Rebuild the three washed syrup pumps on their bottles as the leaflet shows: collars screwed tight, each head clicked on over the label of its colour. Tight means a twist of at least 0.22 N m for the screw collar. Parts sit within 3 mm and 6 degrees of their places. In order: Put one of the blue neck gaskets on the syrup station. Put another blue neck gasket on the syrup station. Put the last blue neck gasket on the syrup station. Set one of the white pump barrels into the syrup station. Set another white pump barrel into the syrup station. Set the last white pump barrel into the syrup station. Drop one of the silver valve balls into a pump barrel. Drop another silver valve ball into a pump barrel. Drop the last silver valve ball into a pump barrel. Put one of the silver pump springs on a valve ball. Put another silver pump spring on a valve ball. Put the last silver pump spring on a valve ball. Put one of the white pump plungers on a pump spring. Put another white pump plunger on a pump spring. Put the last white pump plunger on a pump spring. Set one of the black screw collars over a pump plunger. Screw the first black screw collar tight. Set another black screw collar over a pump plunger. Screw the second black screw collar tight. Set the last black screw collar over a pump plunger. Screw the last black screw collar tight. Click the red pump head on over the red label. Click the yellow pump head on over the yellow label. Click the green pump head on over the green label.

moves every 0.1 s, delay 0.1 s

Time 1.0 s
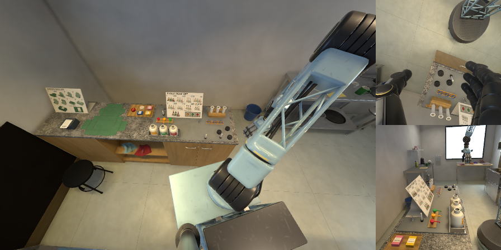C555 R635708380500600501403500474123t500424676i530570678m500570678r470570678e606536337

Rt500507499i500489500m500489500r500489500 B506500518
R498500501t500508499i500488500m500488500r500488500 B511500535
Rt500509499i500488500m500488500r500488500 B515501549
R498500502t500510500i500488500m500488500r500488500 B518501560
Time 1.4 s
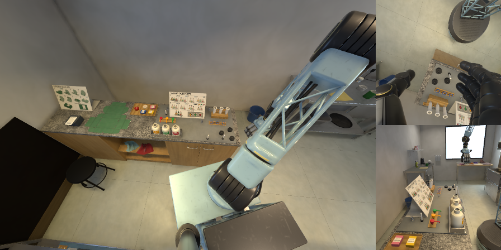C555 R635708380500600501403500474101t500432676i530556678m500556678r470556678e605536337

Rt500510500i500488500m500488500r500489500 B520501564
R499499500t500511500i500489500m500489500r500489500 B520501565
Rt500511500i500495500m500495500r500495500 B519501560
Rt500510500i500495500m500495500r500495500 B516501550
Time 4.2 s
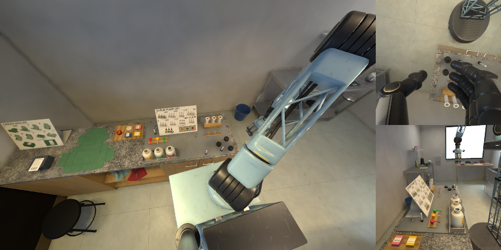C555 R635708380500600501403500474052t500461676i530536678m500536678r470536678e606536336

R500510500e500510499
R500515500e500515499
R500518500e500518500
R500522500e501522501
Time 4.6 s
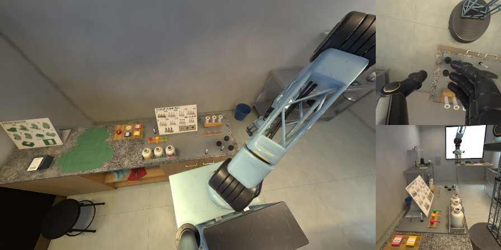C555 R635708380500600501403500474052t500461676i530536678m500536678r470536678e606536336

R500526500e502524502
R500525500e502524502
R500522500e500521501
R500520500e500520500
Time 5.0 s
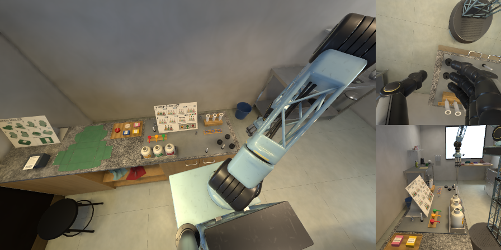C555 R635710380500600500403500474052t500461676i530536678m500536678r470536678e607537337

R500519499e499520499
R500521500e500521500
R500521500e500521500
R500520500e500520499
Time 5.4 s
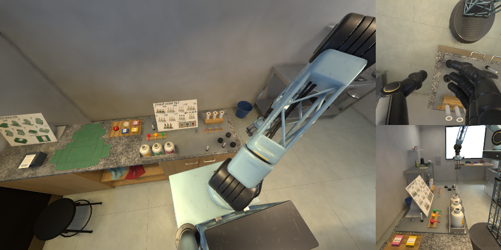C555 R635710380500600501403500474052t500461676i530536678m500536678r470536678e607537337

R500520500e500521500
R500520500e500521500
R500520500e499520500
R500521500e500521500
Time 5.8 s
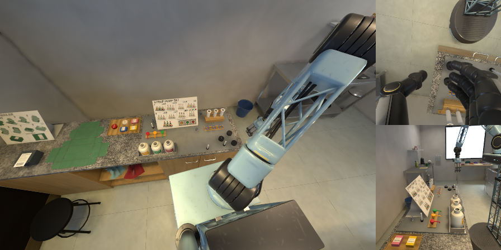C555 R636710380500600501403500474052t500461676i530536678m500536678r470536678e607537337

R499521500e500521500
R500521500e500521500
R500520500e499520499
R500520500e499521499
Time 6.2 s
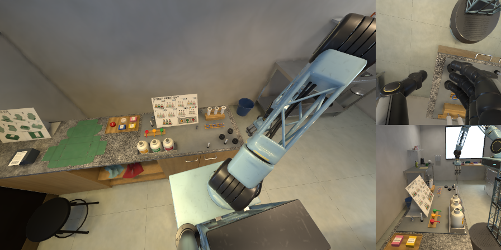C555 R635710380500600501403500474052t500461676i530536678m500536678r470536678e607537337

R500522500e500522500
R500522500e500522500
R500523500e500522500
R499521500e500522499
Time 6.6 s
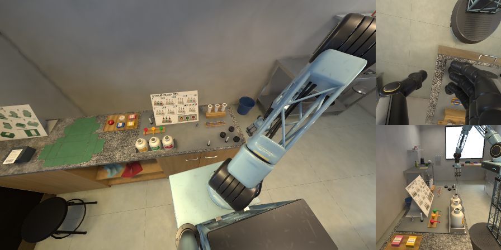C555 R636710380500600501403500474052t500461676i530536678m500536678r470536678e607537337

R499522500e500522500
R500521500e500521500
R500520500e500520500
R500516500e498518498
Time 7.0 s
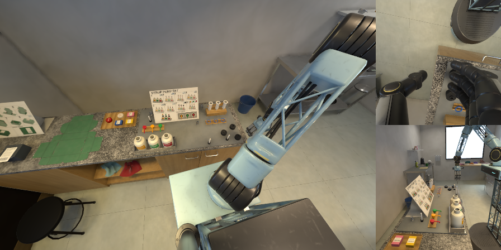C555 R635710380500600501403500474052t500461676i530536678m500536678r470536678e607537337

R500512499e497515497
R500508499e498509498
hold
hold
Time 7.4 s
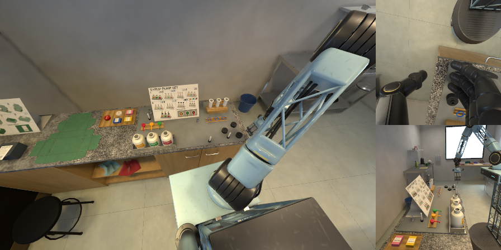C555 R636708380500600501403500474052t500461676i530536678m500536678r470536678e606536336

hold
hold
R499500501
R496498503500498500500
R492496505500496500500
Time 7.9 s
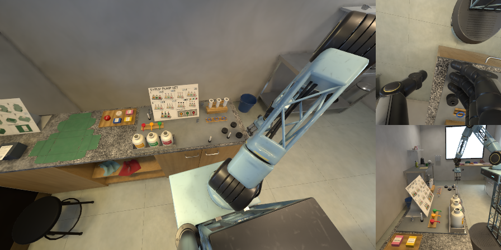C555 R635708380500600501403500474052t500461676i530536678m500536678r470536678e606536337

R483495510500493500500
R475495516500491500500
R465496523500489500500
R457496528500487500500
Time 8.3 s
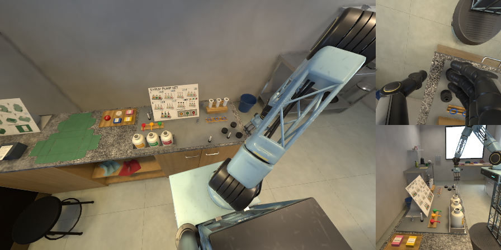C555 R629706384500600501406500465052t500461676i530536678m500536678r470536678e602534338

R452497531500486500500
R451499532500486500500
R451500532500486500500
R450500533500487500500
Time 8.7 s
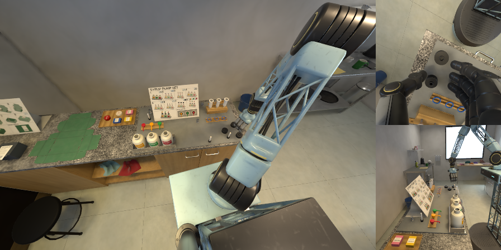C555 R610705396500600501415500447052t500461676i530536678m500536678r470536678e592534345

R450501533500487500500
R450502532500487500500e473507520
R450503532500486500500e474508520
R450503533500486500500e476509520
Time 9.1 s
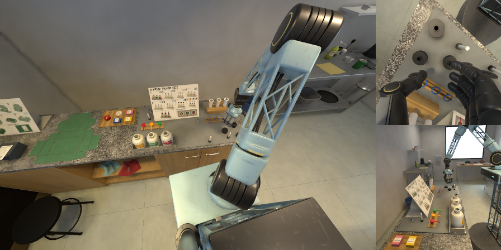C555 R589705410500600500427500432052t500461676i530536678m500536678r470536678e581536353

R451504532500486501500e478511520
R453506531500487501500e479512519
R458507527500487500500
R464508523501488500500
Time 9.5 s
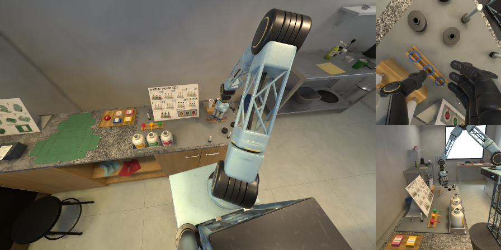C555 R568707423500600499442499418052t500461676i530536678m500536678r470536678e571540362

R475513516501490500500
R485516510501493500500
R493515504
R498510501
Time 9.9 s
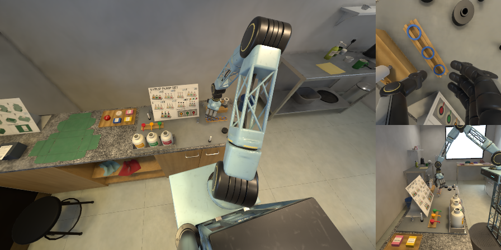C555 R556712431500600500455500411052t500461676i530536678m500536678r470536678e566546368

R500505499
hold
R501500500
hold
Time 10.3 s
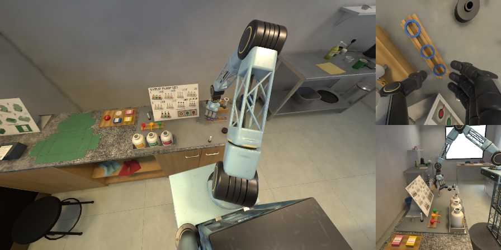C555 R555715431500600500455500411052t500461676i530536678m500536678r470536678e566548370

hold
hold
R498503500
R496507501
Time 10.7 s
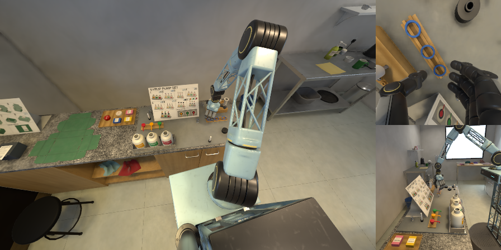C555 R556715431500600500455500411052t500461676i530536678m500536678r470536678e566548370

R494514501
R493519500
R495521500
R497518501
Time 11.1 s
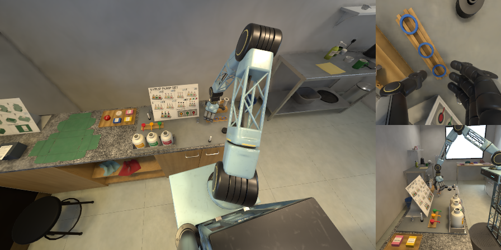C555 R554720431500600500455500411052t500461676i530536678m500536678r470536678e565552373

R499513500
R500508500500500500500
R500504500
hold
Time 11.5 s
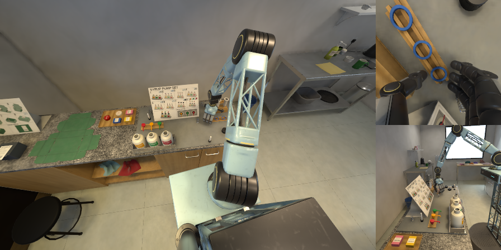C555 R553726431500600500455500411052t500461676i530536678m500536678r470536678e564556376

hold
hold
Rt500503500i500497500m500497500r500497500
Rt500506500i500493500m500493500r500493500
Rt500510500i500490500m500490500r500495500
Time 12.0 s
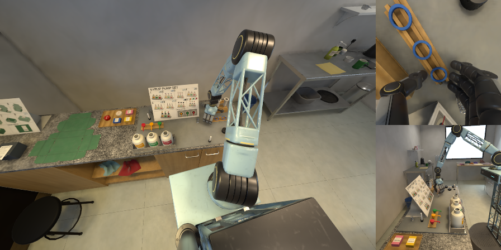C555 R553727431500600500455500411050t500462676i530535678m500535678r470535678e564556377

Rt500504500i500495500m500495500r500495500
Rt500504500i500495500m500495500r500495500
Rt500501500i500501500m500499500r500499500
R500497500r500501500
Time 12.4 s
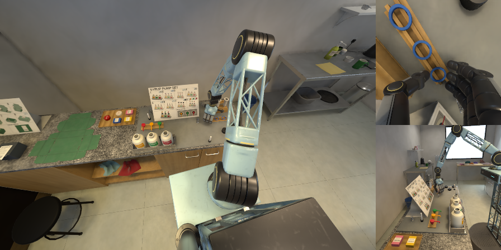C555 R553727431500600500455500411038t500468676i530528678m500529678r470528678e564556377

R500493500t500502500i500500501m500499500r500501500
R498486499i500499500
R495477497r500499500
R487470493m500498500
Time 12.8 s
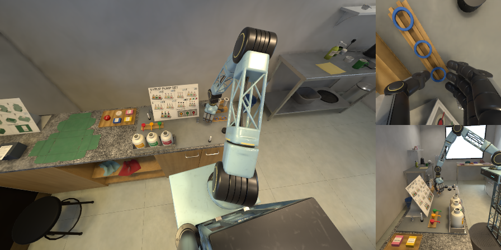C555 R552723431500600500455500411036t500469676i530528678m500529678r470529678e564554375

R476468485500501500500i500499500
R466469480r500499500
R460472477499501500500e473473480
R458474476499502500500e471476480
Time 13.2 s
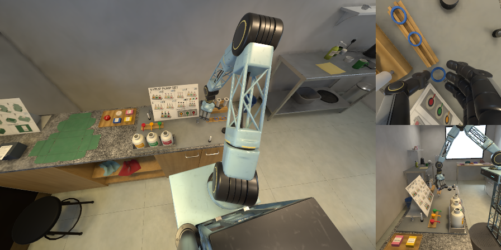C555 R541709425500600501454501411035t500469676i530527678m500528678r470528678e558543367

R457476475t500501500r500499500e472477479
R457478474499501500500e474479479
R456479474499501500500
R455481474i500499500
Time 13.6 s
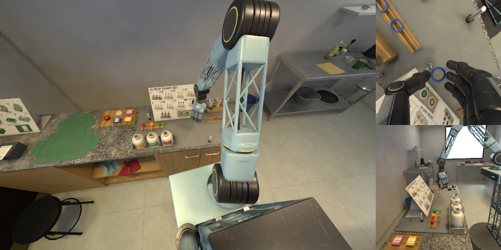C555 R523700414500600500452500412035t500470676i530527678m500528678r470527678e546533358

R455482474500501500500m500498500
R455482474500502500500t500501500
R455483473m500498499
R455484473499501501500t500502500
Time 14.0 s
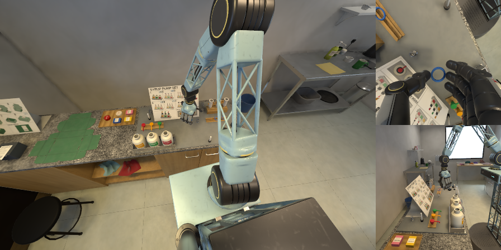C555 R504692403501600501450501413034t500470676i530526678m500527679r470527678e535526349

R455485473499501501500
R454485474m500499500
R454486473499501500500r500499500e476492480
R454487473500502500500
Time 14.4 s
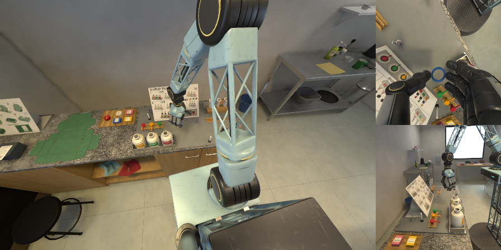C555 R485686391500600500449500414033t500470676i530526678m500527678r470527678e526521340

R454489473500502500500i500499500m500498500
R458491475
R462493478499501500500
R469497483
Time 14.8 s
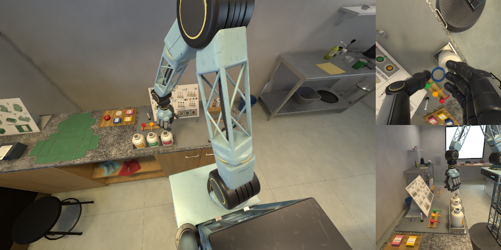C555 R467681380500600500447501415033t500471676i530525678m500527678r470526678e517519333

R478504487500501501500
R487508492
R495509496
R498507499
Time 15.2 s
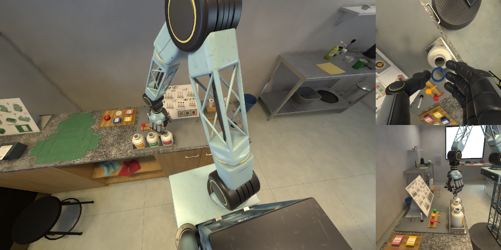C555 R458683375500600500446500416033t500471676i530525678m500527678r470526678e511520331

R500504500
Rt500502499
hold
R501499500
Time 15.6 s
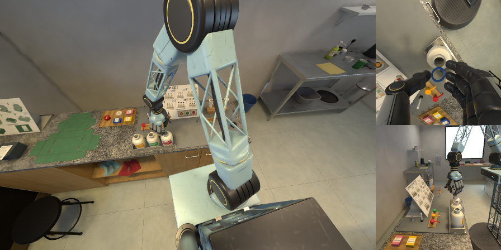C555 R458684375500600500446500416033t500471676i530525678m500527678r470526678e510521332

Rt500501500m500498499
hold
R502501499
R505502497
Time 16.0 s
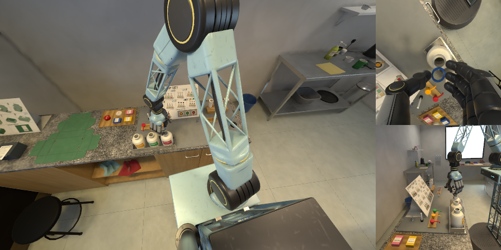C555 R458684375500600500446500416032t500471676i530525678m500526678r470526678e510521332

R508505495
R510510493
R508513493
R504513496
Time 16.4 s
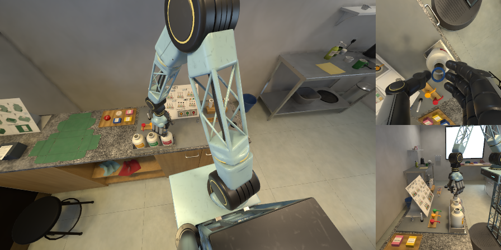C555 R462687373500600500446500416032t500471676i530525678m500526678r470526678e511521333

R501510499
R500508500
R500505500
R500503500
